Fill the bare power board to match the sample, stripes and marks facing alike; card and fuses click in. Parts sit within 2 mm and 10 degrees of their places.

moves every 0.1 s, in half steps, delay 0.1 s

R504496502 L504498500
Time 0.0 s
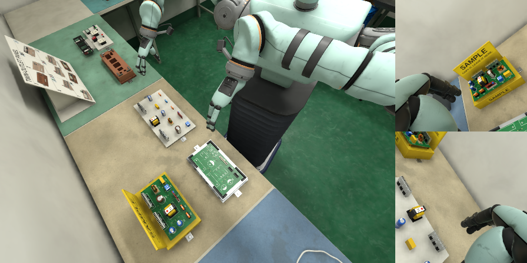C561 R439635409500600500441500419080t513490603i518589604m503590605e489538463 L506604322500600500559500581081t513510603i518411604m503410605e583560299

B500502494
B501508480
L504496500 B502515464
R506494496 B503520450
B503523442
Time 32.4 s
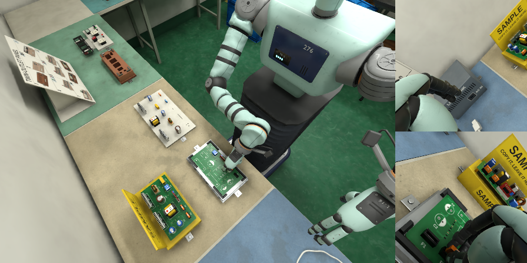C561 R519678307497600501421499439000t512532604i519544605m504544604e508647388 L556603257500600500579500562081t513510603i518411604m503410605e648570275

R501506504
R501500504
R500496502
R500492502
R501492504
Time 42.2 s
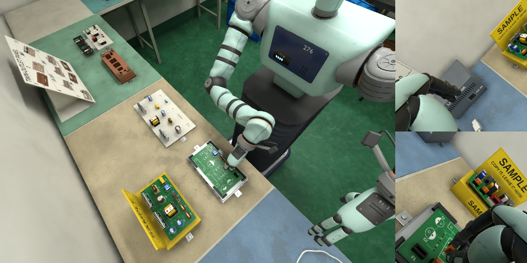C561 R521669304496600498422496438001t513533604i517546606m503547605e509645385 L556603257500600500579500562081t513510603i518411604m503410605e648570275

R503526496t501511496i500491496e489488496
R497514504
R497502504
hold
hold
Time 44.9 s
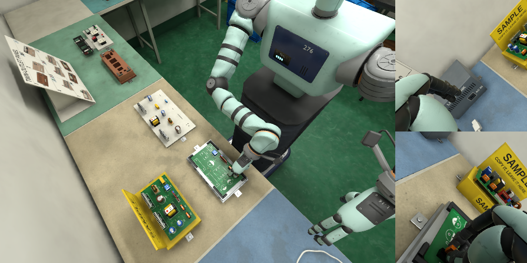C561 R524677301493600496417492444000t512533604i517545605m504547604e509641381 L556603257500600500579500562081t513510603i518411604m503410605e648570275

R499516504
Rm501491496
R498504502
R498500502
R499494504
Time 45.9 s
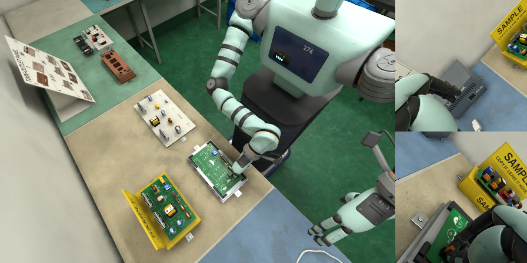C561 R524678301493600496417492444000t512533604i517545605m503546605e509641381 L556603257500600500579500562081t513510603i518411604m503410605e648570275

hold
R499500504t504519492i499488495m501494497
Rt501507498i500496498m500498499
R500500502t500499500i501500500m500501500
Rt500499500i501501500
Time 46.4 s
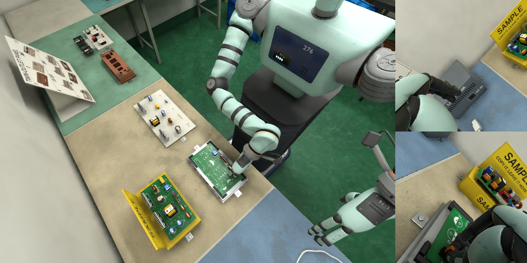C561 R524678301493600496417492444000t512533604i516545605m504547605e509641381 L556603257500600500579500562081t513510603i518411604m503410605e648570275

Rt500499500i500502500m500502500
Rt500498500i500503500m500503500
Rt500496500i500505500m500505500
Rt501496499m500503500
hold
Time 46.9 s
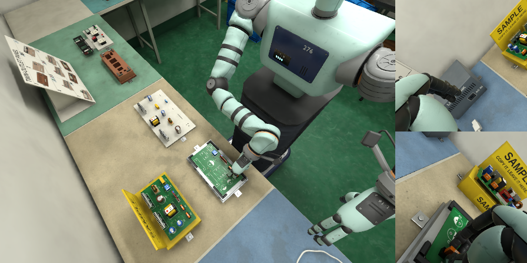C561 R523678301493600496417492444008t512529605i517549605m503550605e509641381 L556603257500600500579500562081t513510603i518411604m503410605e648570275

R501494504t501499500i501502500
R501484504
R497472505
R484460519e482496509
R468458536t500497500i500503500m500504500e466500526
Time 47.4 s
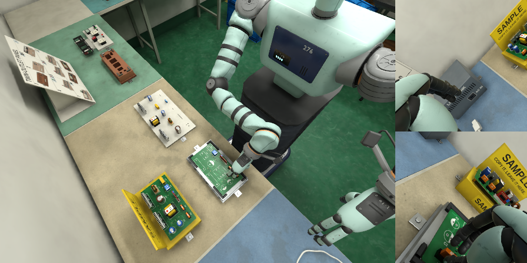C561 R523674301493600496417492444013t513527604i518552605m503552605e507641382 L556603257500600500579500562081t513510603i518411604m503410605e648570275

R448474555e454510548
R433490570500498500500e444514566
R427496577e440510576
R428498575502498498500
R428500575
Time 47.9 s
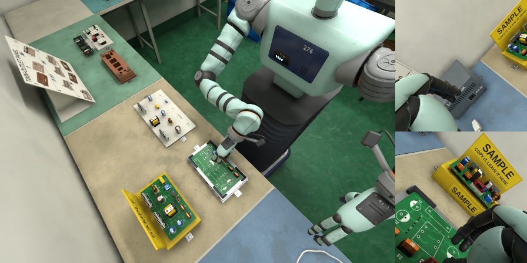C561 R509670316493600495418492443019t513524604i518555605m503555605e495643396 L556603257500600500579500562081t513510603i518411604m503410605e648570275

R428500575
R430498576502498500500e450482586
R430498576e454472589
R428498575e463470591
R428498575500498498500
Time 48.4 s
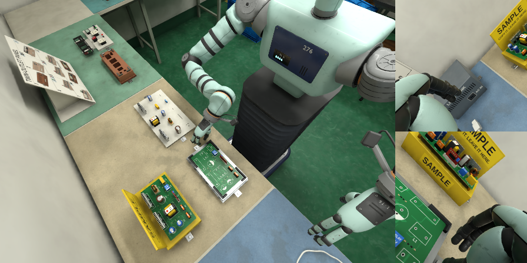C561 R489670336494600496419493442019t513524604i518555605m503556605e482640421 L556603257500600500579500562081t513510603i518411604m503410605e648570275

R430498576
R430498574
R430498574502498498500
R428498573
R428496573
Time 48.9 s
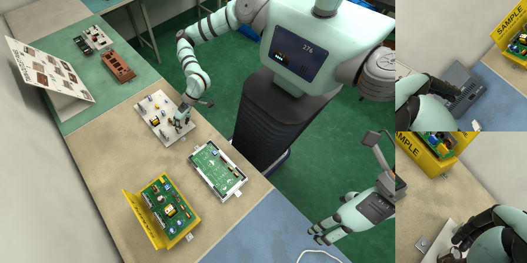C561 R469670357495600497420494440019t513524604i518555605m503556605e477630447 L556603257500600500579500562081t513510603i518411604m503410605e648570275

R430496574500498500500
R430498576e507446569
R430498576
R430498574500498500500
R433498570
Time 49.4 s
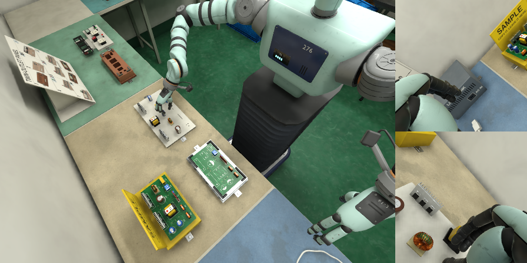C561 R449670378496600497421495439019t513524604i518555605m503556605e478616467 L556603257500600500579500562081t513510603i518411604m503410605e648570275

R443510562
R456522548500500498500
R476528526
R494526507
R502514500
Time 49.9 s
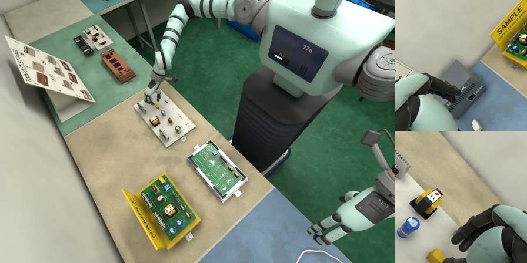C561 R435675392497600497422496438019t513524604i518555605m503556605e481611474 L556603257500600500579500562081t513510603i518411604m503410605e648570275

hold
hold
hold
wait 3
R502498498
hold
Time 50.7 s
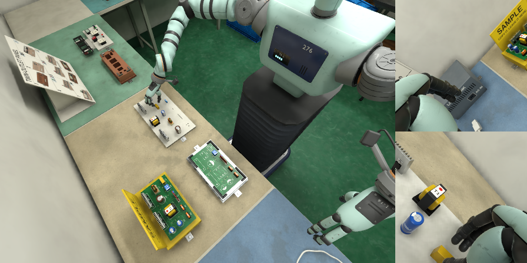C561 R435677392497600497422496438019t513524604i518555605m503556605e481612474 L556603257500600500579500562081t513510603i518411604m503410605e648570275

hold
hold
R502506500
R500516498500500502500t500503500i500498500m500498500
R500520498t500505500i500495500m500496500
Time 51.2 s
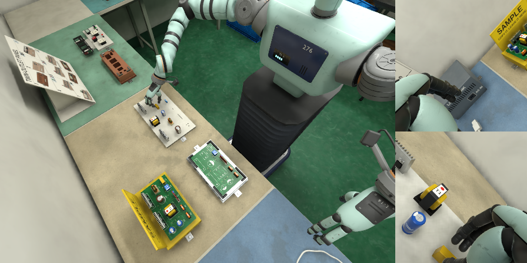C561 R435678392497600497422496438019t513524604i518555605m503556605e481613474 L556603257500600500579500562081t513510603i518411604m503410605e648570275

R502518500
R502510502t500504500i500495500m500496500
Rt500504500i500495500m500496500
Rt500502500m500496500
Rt500501500i500499500m501500500
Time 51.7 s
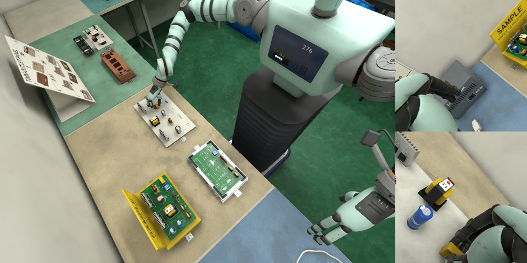C561 R435682391496600497422495438008t513528605i518549606m503550605e482616473 L556603257500600500579500562081t513510603i518411604m503410605e648570275

Rt500505498i499497498m500500499
R502496500t501510497i499494498m500499499
R502484500t501512496i499492497m500497499
R502468500
R507450497i500492497m500496499
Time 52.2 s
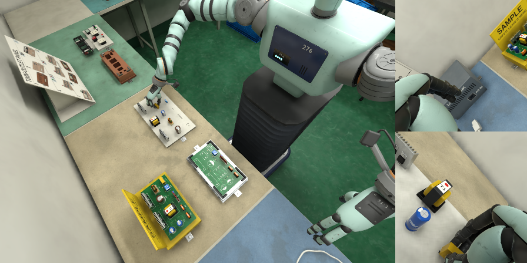C561 R435680391496600497422495438007t513530604i517549605m503550605e482615473 L556603257500600500579500562081t513510603i518411604m503410605e648570275

R515438489
R537452467
R560474445
R570488435
R575496431
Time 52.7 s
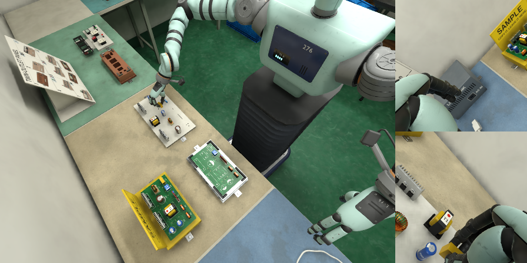C561 R445669382496600497422495438007t512530604i518548605m503550605e480612471 L556603257500600500579500562081t513510603i518411604m503410605e648570275

R577496430
R577496432e485542434
R575498431e488540426
R575498431
R577496432500500498500
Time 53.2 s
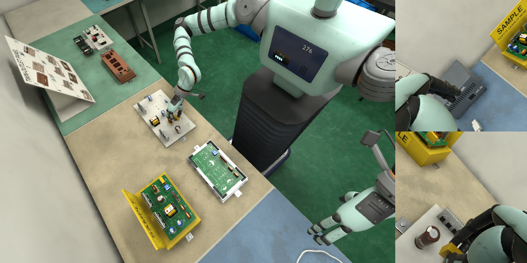C561 R466669362496600497421495438007t512530604i518548605m503550605e476625455 L556603257500600500579500562081t513510603i518411604m503410605e648570275

R577498432
R575498431
R575496433
R575496433
R574500435e526524409
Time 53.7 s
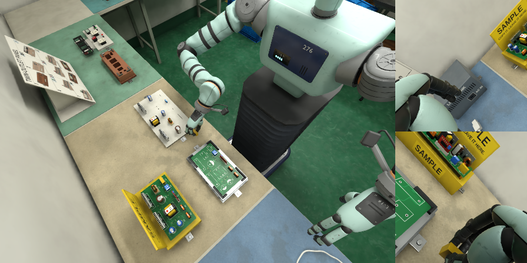C561 R486669343497600497421496438007t512530604i518548605m503550605e478636430 L556603257500600500579500562081t513510603i518411604m503410605e648570275

R564510446
R549522457
R527526479
R509524498
R501514504
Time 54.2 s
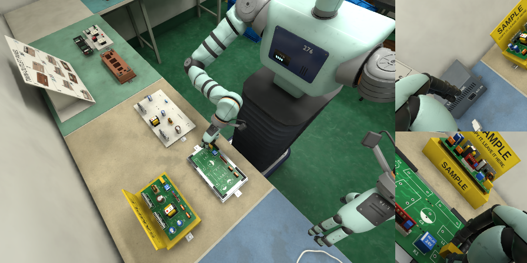C561 R499674330497600498421496438007t512530604i518548605m503550605e486642413 L556603257500600500579500562081t513510603i518411604m503410605e648570275

hold
R500498502
hold
hold
R498498502499506504500
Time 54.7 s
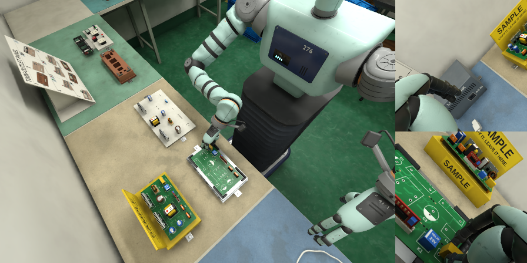C561 R499676330497600497421496438007t512530604i518548605m503550605e486643413 L556603257500600500579500562081t513510603i518411604m503410605e648570275

R497500504499512506500t502511496m500496498
R499500504
R500500502
R500504502
R500506502
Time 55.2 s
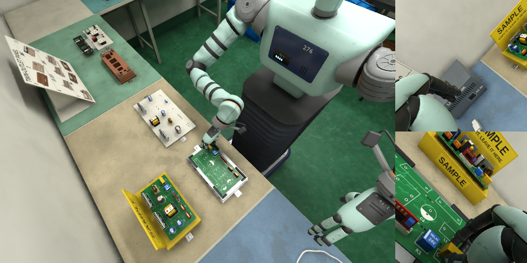C561 R499677330494600497418494443006t513530604i518548605m503549605e488645412 L556603257500600500579500562081t513510603i518411604m503410605e648570275

R502506502
R502508502
hold
hold
hold
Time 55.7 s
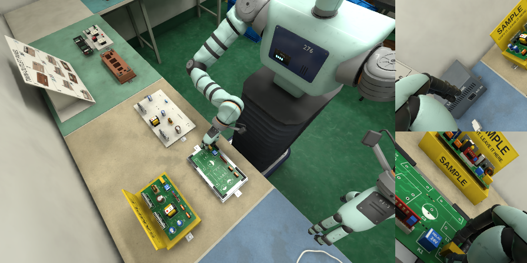C561 R499678330494600497418493443006t513530604i518548605m503549604e488645413 L556603257500600500579500562081t513510603i518411604m503410605e648570275

R499502504
R499498504
R500494502
R502492502e496494497
R501492504
